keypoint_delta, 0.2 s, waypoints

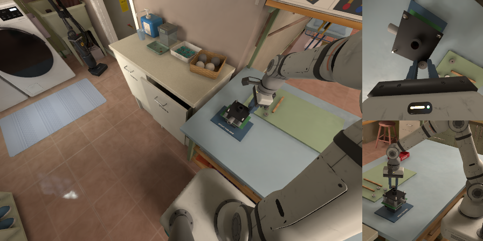R 336 497 379, 0 100 0, 19 0 98, 24. Base. Camera 626, 0 85 53, 100 0 0

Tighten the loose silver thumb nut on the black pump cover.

R500500500482500513518500485 B500500501
